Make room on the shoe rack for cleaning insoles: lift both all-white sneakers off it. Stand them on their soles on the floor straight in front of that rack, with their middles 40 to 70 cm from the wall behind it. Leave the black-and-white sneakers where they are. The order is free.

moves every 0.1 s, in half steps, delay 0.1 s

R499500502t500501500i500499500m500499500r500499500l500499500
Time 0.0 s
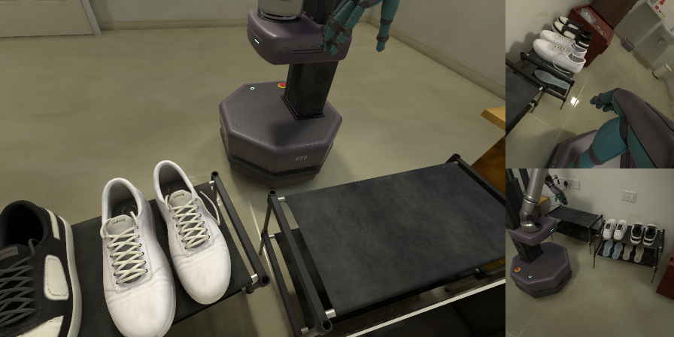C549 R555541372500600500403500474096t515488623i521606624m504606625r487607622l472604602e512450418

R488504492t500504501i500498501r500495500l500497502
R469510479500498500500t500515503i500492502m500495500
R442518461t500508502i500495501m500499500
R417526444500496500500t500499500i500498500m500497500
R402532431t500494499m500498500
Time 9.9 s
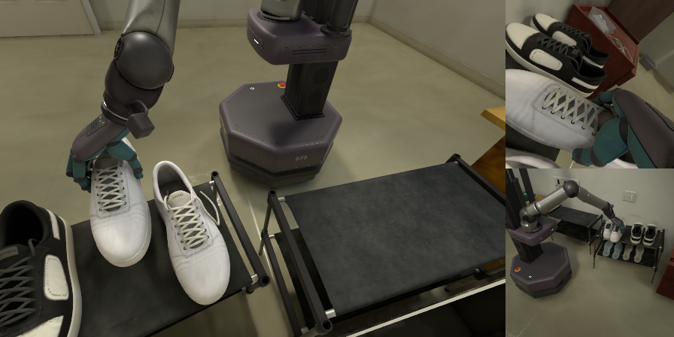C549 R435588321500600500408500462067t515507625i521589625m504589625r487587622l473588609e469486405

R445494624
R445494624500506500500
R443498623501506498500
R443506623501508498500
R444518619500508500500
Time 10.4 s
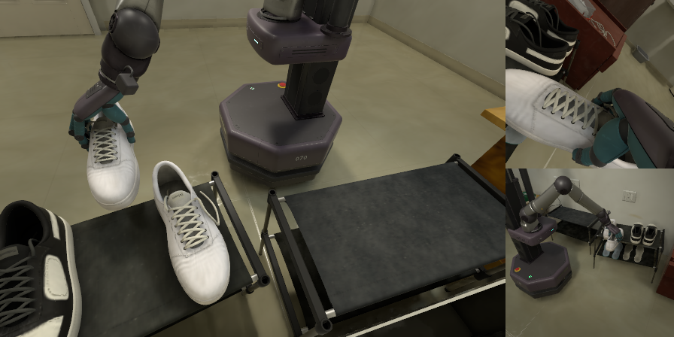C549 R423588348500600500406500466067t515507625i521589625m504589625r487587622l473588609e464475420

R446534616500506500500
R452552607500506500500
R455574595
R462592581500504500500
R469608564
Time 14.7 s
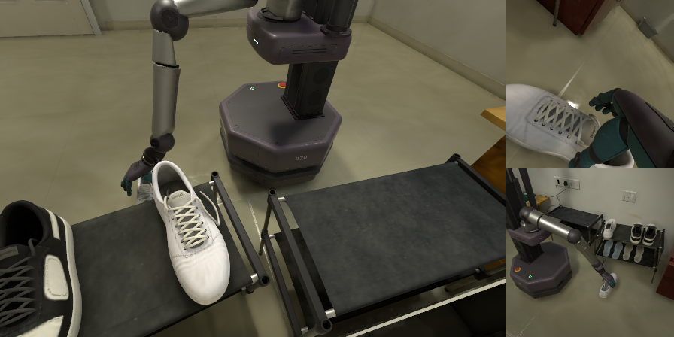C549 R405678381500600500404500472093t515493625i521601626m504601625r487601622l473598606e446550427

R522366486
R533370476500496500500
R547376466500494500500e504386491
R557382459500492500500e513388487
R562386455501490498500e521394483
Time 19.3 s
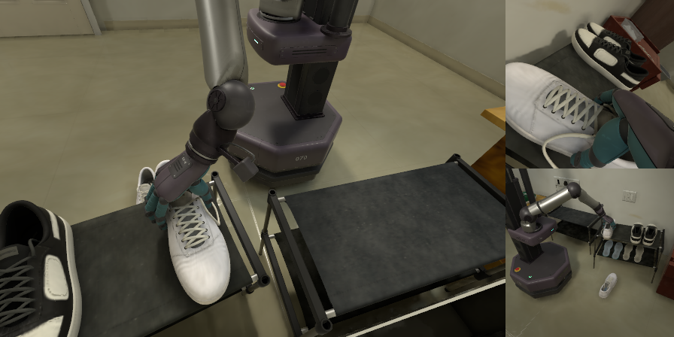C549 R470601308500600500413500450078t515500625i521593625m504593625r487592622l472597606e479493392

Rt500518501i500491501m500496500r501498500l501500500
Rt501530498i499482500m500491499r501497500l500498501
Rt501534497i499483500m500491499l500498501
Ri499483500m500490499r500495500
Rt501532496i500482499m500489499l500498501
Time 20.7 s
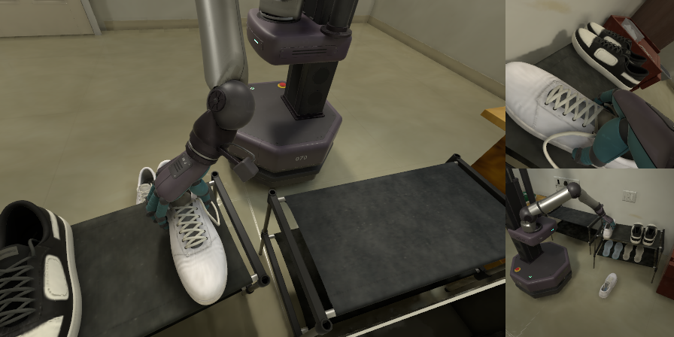C549 R470601308500600500413500450067t516507625i521590626m504590625r487589622l472592608e479493392

hold
hold
hold
R499482502
R498466503
R495450511
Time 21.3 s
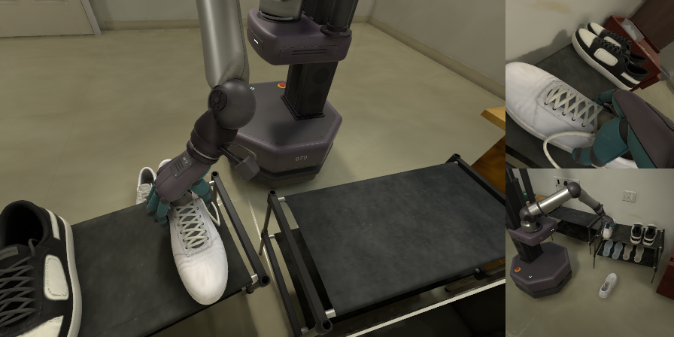C549 R471600308500600500413500450067t516507625i521590626m504590625r487589622l473591609e479493392

R492442519
R488446525t499529496l500498501
R485454526
R489472519
hold
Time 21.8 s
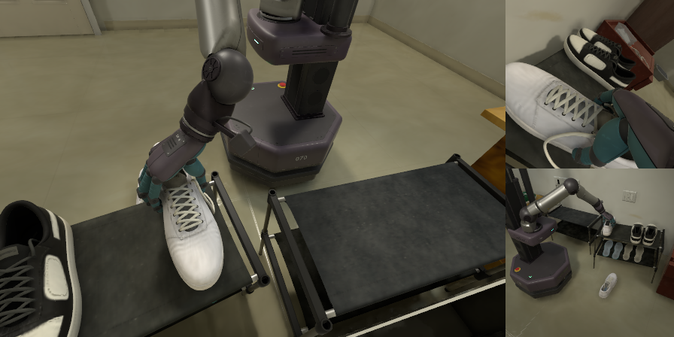C549 R469590312500600500413500450067t516507625i521590626m504590625r487589622l473590609e478485398

hold
hold
R488494535500502500500
R475494570500506500500t498529496m501492500r500495500l500501500
R459494603500508500500
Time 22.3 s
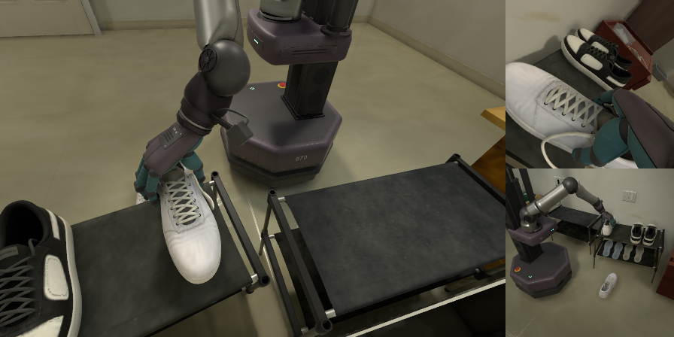C549 R468589314500600500413500450067t516507625i521589626m504589625r487588622l473590609e477483400

R454494618498510499500
R452494625500512500500
R450494628500512500500i500484500l500498501
R450494628500512500500
R451496629500512500500
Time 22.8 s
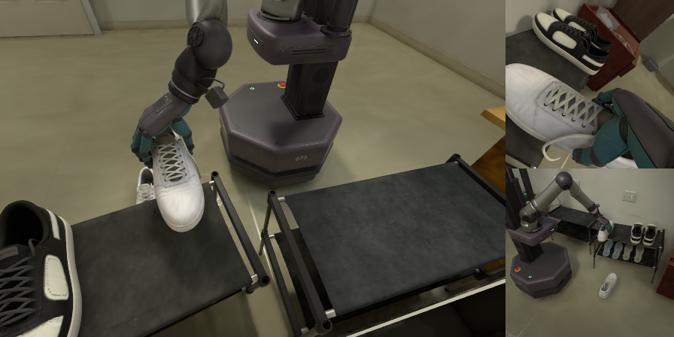C549 R458588338500600500410500457067t515507625i521589626m504590625r487589622l473591609e473472413

R451500629500512500500l500499500
R451510629500512500500
R452526625500510500500
R454542618500510500500
R460564606500508500500
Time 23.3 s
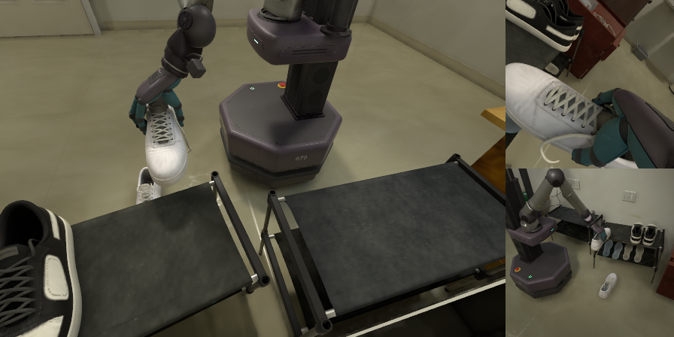C549 R447590366500600499406500465067t516507625i521589626m504589626r487588622l473589609e471464427

R464584592500508500500t498530496m500493499r500495500l499501500e432558522
R471604575500506500500e420584511
R476616556e417602504
R484624538500502500500e424616495
R490628525500502500500
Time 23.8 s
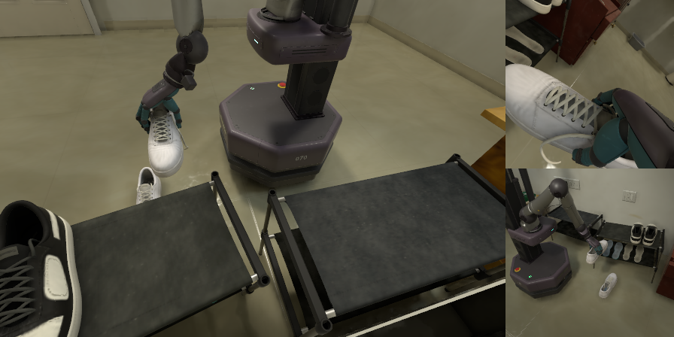C549 R439612385500600500405500470067t515507625i521589626m504589625r487588622l472591609e454482431

R493630517
R494632513
R495632511
R496632509e472638491
R497632508
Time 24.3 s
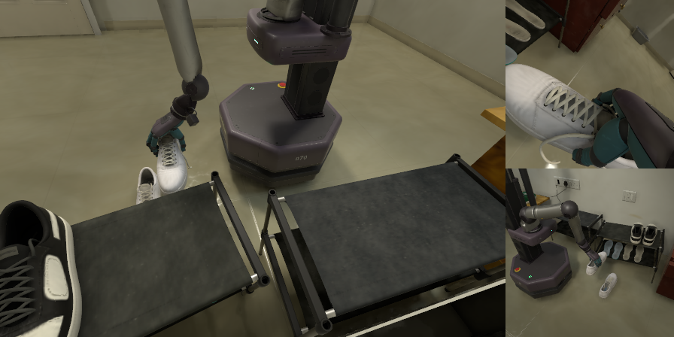C549 R437638388500600500405500470067t515507625i521589626m504589625r487588622l472591609e445505428

R497632508
R498632506
R499632504
R501624503
R501614503
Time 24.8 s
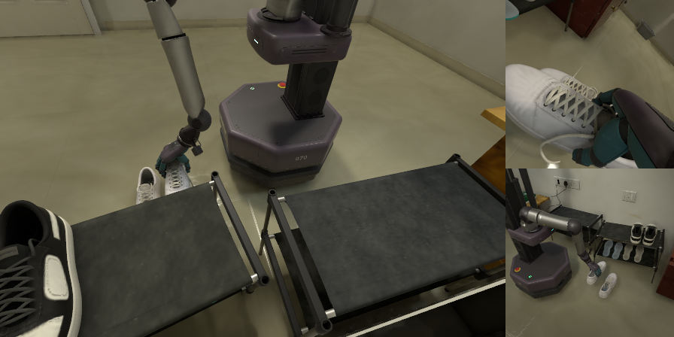C549 R437668390500600500405501470067t515507625i521589626m504589625r487588622l472591609e444533425

R500598500e523598501
R500582500
R500560500
R500544500t499523498i500488500m500495500r501496500
R499524502t500508500i500496500m500498500r500499500
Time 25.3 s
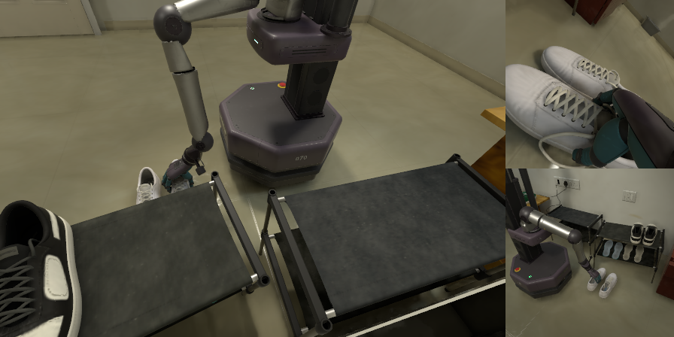C549 R437689390500600500405501470067t515507625i521589626m504589625r487588622l472591609e449554425

Rt500499500i500501500m500501500r500501500l500501500
Rt500497500i500503500m500503500r500503500l500503499
Rt500496500i500505500m500505500r500505500l500504499
Rt500495500i500506500m500506500r500507500l500504498
Rt500495500i500505500m500504500l500505498
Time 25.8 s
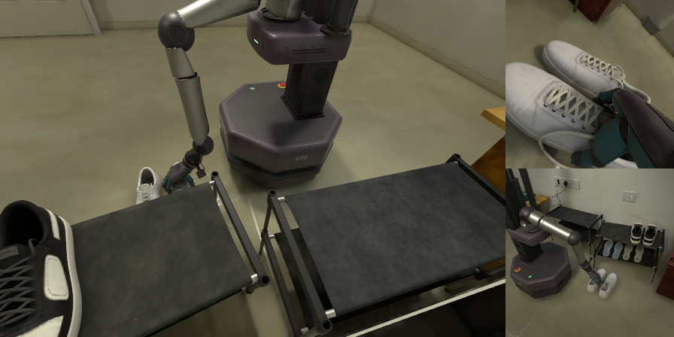C549 R437692390500600500405500470075t515502625i521593626m504592626r487591622l472593608e450557425

Ri500501500l500503499
Rt500499500l500504498
hold
hold
Rl499502499
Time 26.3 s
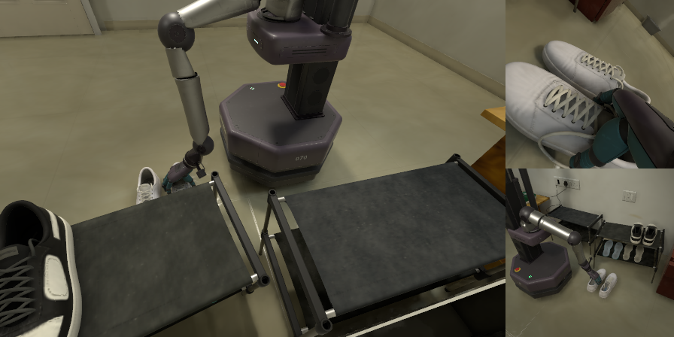C549 R437692390500600500405500470083t515497625i521596626m504596626r487597622l473595607e450557425

Rl499502499
R499500497l499503499
R499502497l499502499
Rl499503499
hold
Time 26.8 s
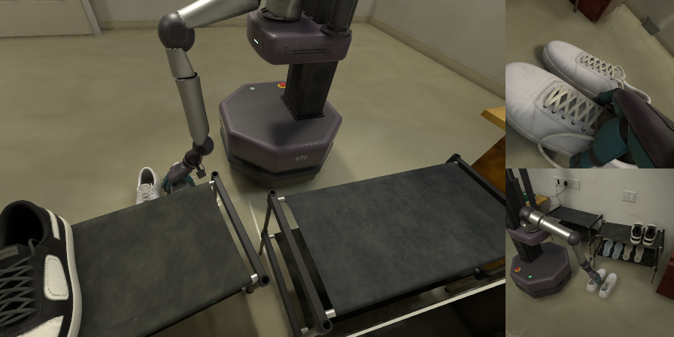C549 R437693390500600500405500470083t515498625i521596626m504596626r487597622l473596607e450557425

hold
R500478500t500495500i500505500m500505500r500505500l500504498
R500454500
R499422502
R499400502
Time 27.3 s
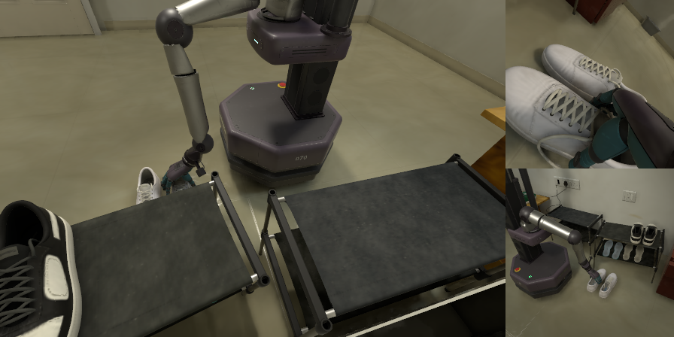C549 R437688390500600500405500470092t515493625i521601626m504600626r487601622l472600605e449555425

R499384502
R500380500e474392514
R502382501e480392515
R502390501e488398511
R499404502
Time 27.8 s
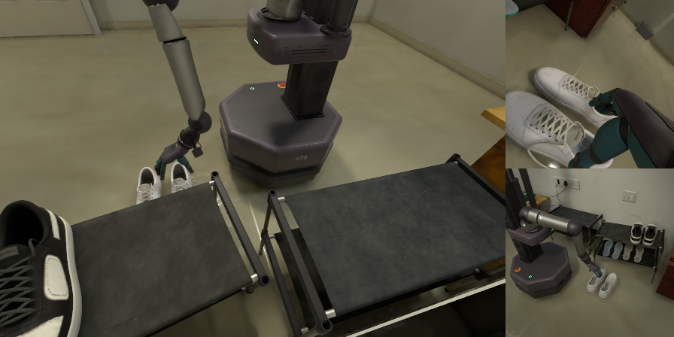C549 R437664390500600500404500470093t515493624i521601626m504601626r487601622l472601604e443533426

R500418500
R502436501
R502448501
R502468501
R500484500
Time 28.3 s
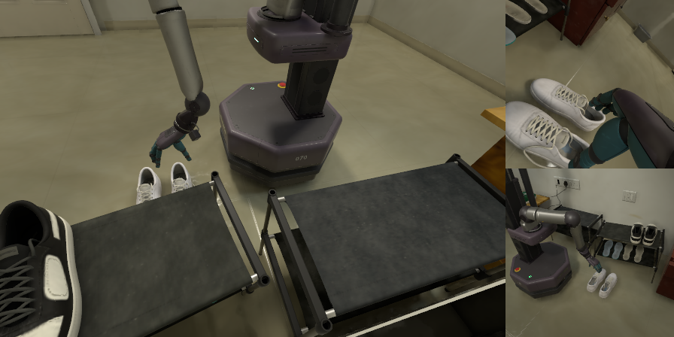C549 R437649390500600500404500470093t515493624i521601626m504601626r487601622l472601604e443516428

hold
hold
hold
hold
hold
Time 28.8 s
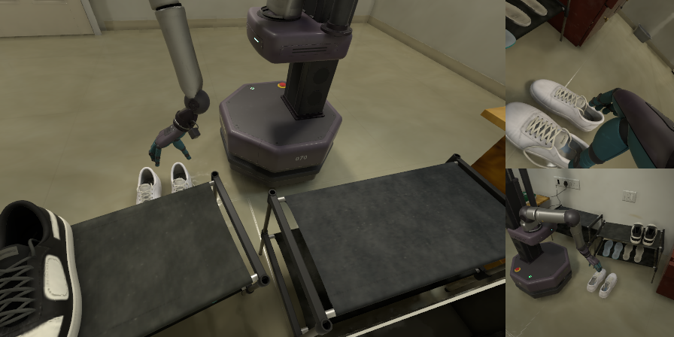C549 R437648390500600500405500470093t515493624i521601626m504601626r487601622l472601604e443514428

hold
hold
hold
hold
hold
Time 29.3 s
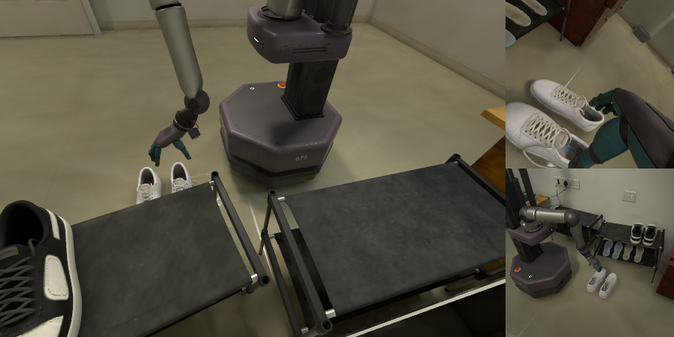C549 R437648390500600500405500470093t515493624i521601626m504601626r487601622l472601604e443514428

done
